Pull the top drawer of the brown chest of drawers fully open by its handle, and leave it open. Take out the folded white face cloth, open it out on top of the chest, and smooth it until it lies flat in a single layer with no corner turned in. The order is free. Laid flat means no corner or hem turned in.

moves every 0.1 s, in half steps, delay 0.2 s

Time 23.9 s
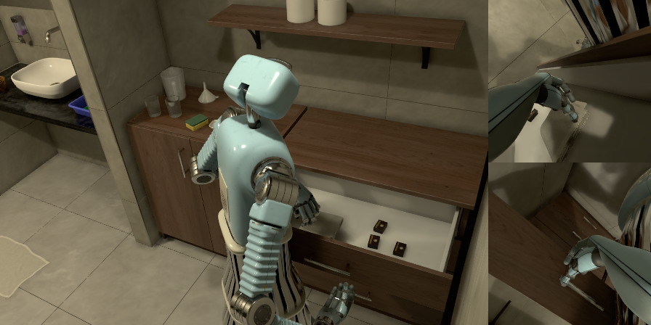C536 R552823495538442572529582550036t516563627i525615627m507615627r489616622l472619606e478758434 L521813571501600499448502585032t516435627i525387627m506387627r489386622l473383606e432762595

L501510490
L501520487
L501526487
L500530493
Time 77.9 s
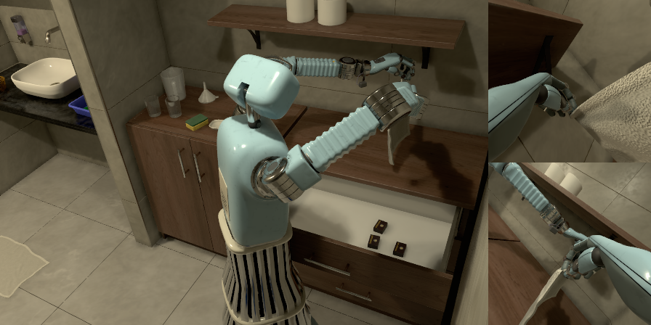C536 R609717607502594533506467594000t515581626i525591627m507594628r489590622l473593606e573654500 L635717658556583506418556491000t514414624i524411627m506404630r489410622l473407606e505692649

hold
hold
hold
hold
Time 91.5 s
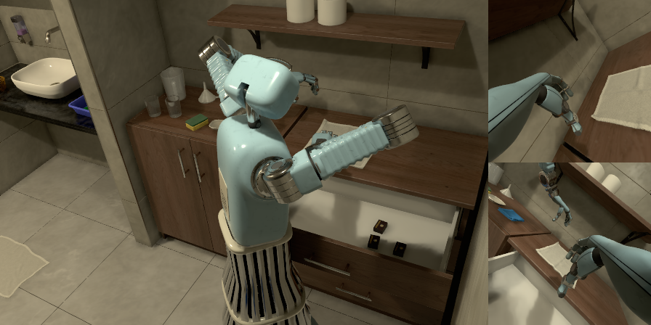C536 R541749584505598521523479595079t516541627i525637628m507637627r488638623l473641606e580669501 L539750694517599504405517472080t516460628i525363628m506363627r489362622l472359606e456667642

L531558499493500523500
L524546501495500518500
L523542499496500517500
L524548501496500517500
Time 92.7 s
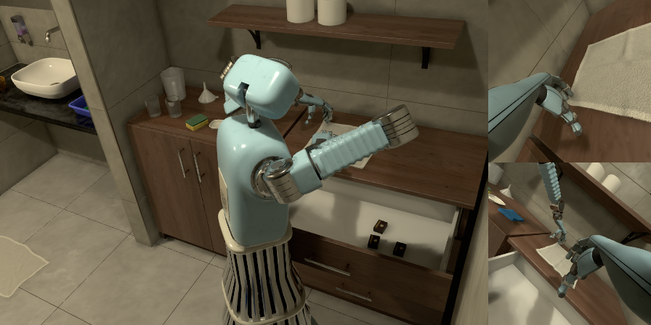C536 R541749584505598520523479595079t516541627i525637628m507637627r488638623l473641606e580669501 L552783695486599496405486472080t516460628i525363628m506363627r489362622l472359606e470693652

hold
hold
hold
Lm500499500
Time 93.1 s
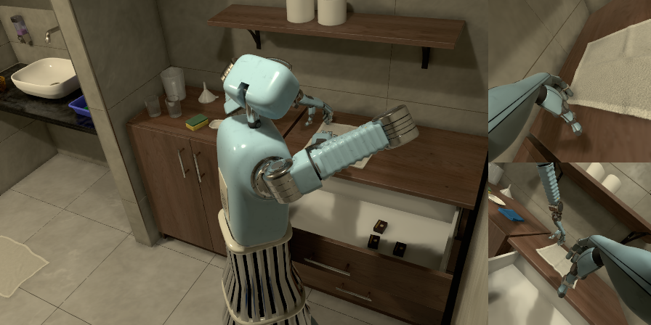C536 R541749584505598521523479595079t516541627i525637628m507637627r488638623l473641606e580669501 L552784695487599496405486472080t516460628i525362628m506363627r489362622l472359606e470694652

L499502498
hold
L500504500i499501500m501499500
hold
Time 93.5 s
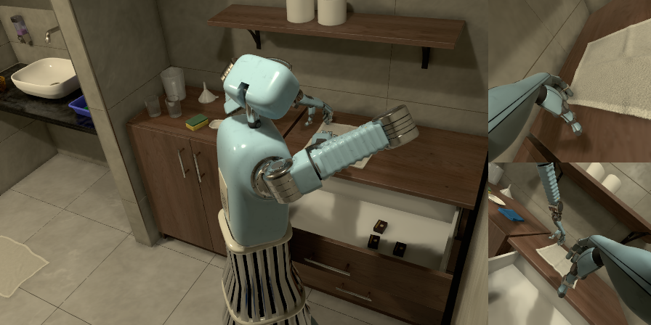C536 R541749584505598520523479595079t516541627i525637628m507637627r488638623l473641606e580669501 L552784695487599496405486472081t516460628i525362628m506363627r489362622l472359606e470694652

L497504499
L497504499
L498504501
L498506501498500501500
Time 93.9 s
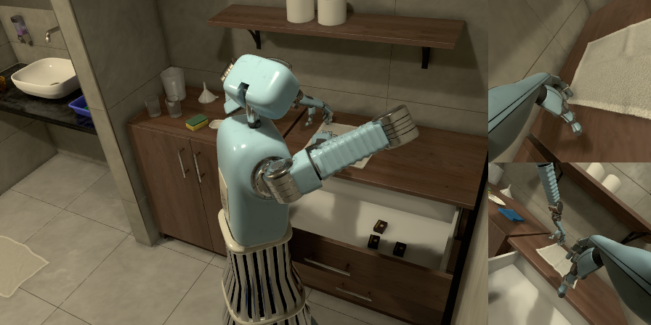C536 R541749584505598521523479595079t516541627i525637628m507637627r488638623l473641606e580669501 L552784695487599497405487472081t516460628i524363627m507362627r489362622l472359606e470694652

L497506502m499500501
L498506504
hold
L497506502i501500500
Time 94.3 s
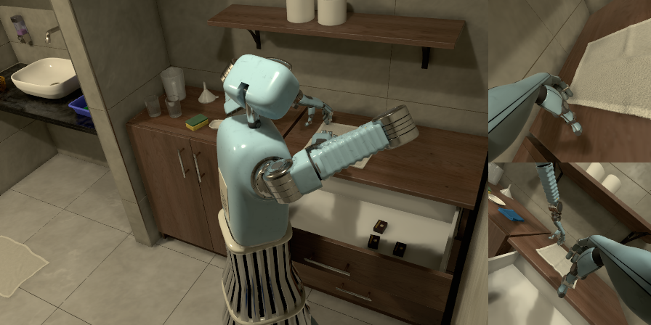C536 R541749584505598521523479595079t516541627i525637628m507637627r488638623l473641606e580669501 L552784696488599496405487472080t516460628i524363627m507362627r489362622l472359606e470695652

hold
L497508502
L497508502
hold
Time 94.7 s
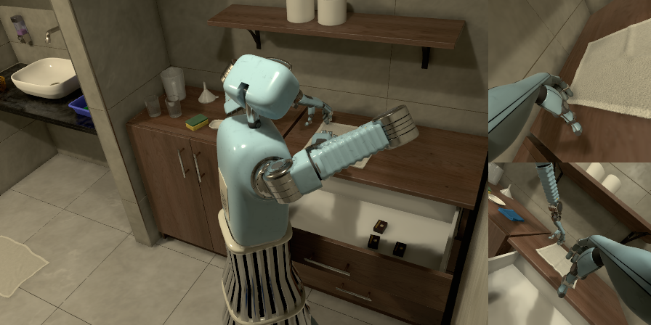C536 R541749584505598521523479595079t516541627i525637628m507637627r488638623l473641606e580669501 L552784696488599496405487472080t516460628i525363627m507363627r489362622l472359606e470695652

Li499499500
hold
hold
L498496501t500505499i500494500m499494500r500495500l500495500
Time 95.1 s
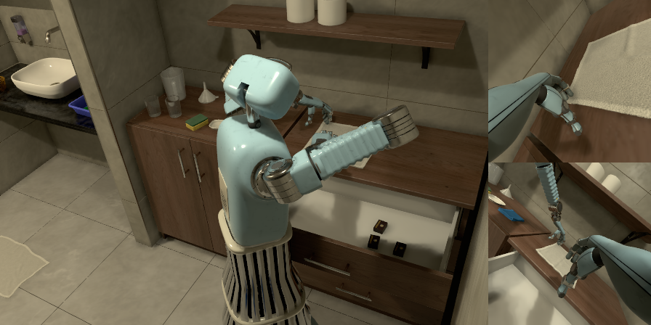C536 R541749584505598521523479595079t516541627i525637628m507637627r488638623l473641606e580669501 L551784696488599496405487472080t516460628i525363627m507363627r489362622l472359606e470695652

L497490502i500493500m499493500
L495476503i500494500m500493500r500496500
L494456502i500499500m500498500
L485440498502500496500i500501500m501501500
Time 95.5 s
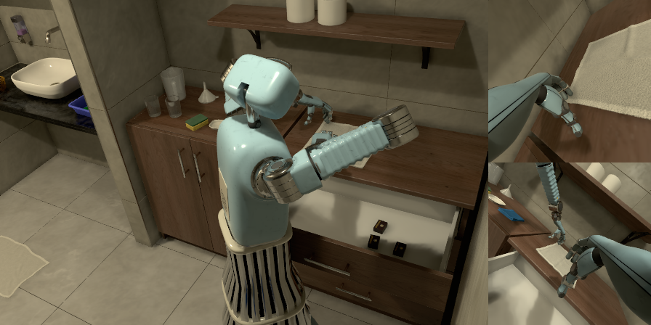C536 R541749585505598520523479595079t516541627i525637628m507637627r488638623l473641606e580669501 L551783697487599496405486472090t516463627i525357627m506357627r489358622l472354606e470693652

L474434493502500489500i500502500
L470440491503500486500
L472448489503502486500m500501500
L474454488503502486500
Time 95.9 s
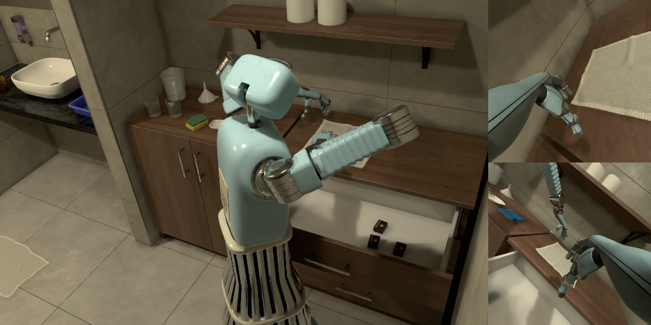C536 R541749584505598520523479595079t516541627i525637628m507637627r488638623l473641606e580669501 L547770696492600498404492472090t516464627i525357627m507357627r489357622l472354606e464681649

L470448491503500486500
L462438489505500482500
L462436489504500481500e471448469
L470452493503500486500
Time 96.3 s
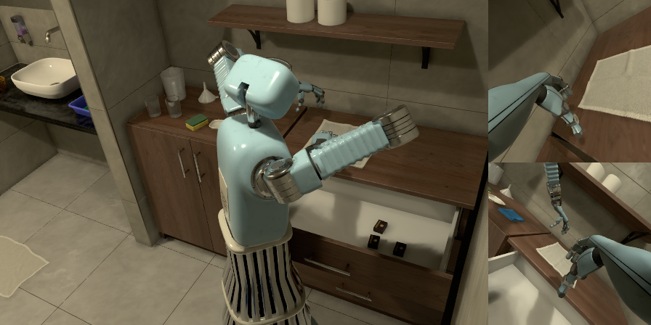C536 R541749584505598520523479595079t516541627i525637628m507637627r488638623l473641606e580669501 L541758694503600501404503472090t516464627i525358627m507357627r489357622l472354606e460668644

L482474495502500492500
hold
L501498497
hold
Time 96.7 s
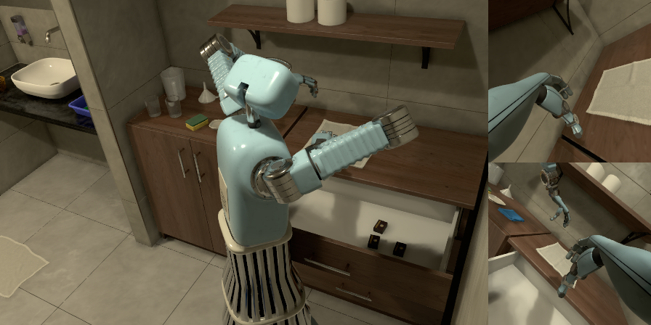C536 R541749584505598520523479595079t516541627i525637628m507637627r488638623l473641606e580669501 L536750693513599504405513472090t516464627i525358627m507357627r489357622l472354606e456663640

hold
hold
hold
hold
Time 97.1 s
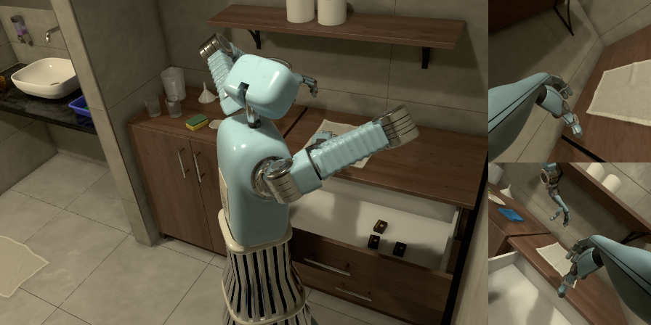C536 R541749584505598520523479595079t516541627i525637628m507637627r488638623l473641606e580669501 L536749693512599504405513472090t516464627i525358627m507357627r489357622l472354606e456663640

L499500498
hold
hold
hold
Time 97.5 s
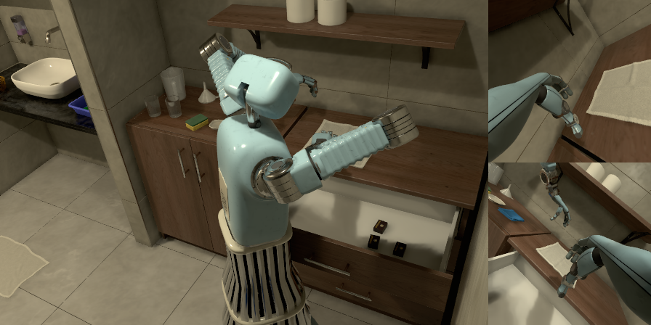C536 R541749584505598520523479595079t516541627i525637628m507637627r488638623l473641606e580669501 L536750693512599504405513472090t516464627i525358627m507357627r489357622l472354606e456663640

hold
hold
hold
hold
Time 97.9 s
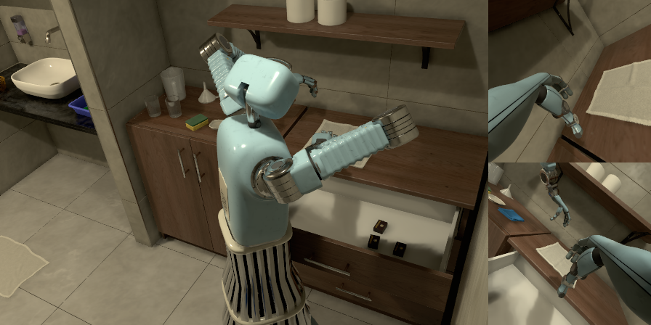C536 R541749584505598520523479595079t516541627i525637628m507637627r488638623l473641606e580669501 L536750693512599504405513472090t516464627i525358627m507357627r489357622l472354606e456663640

hold
hold
hold
hold
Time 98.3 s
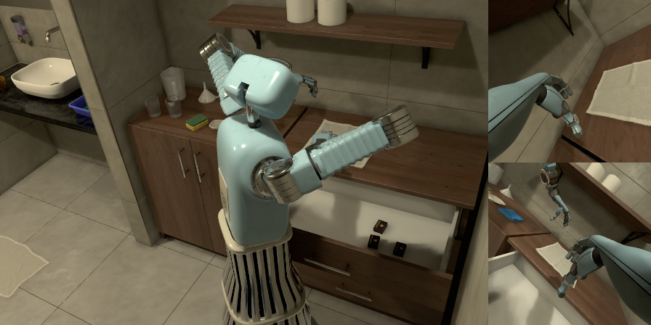C536 R541749584505598520523479595079t516541627i525637628m507637627r488638623l473641606e580669501 L536750693512599504405513472090t516464627i525358627m507357627r489357622l472354606e456663640

done
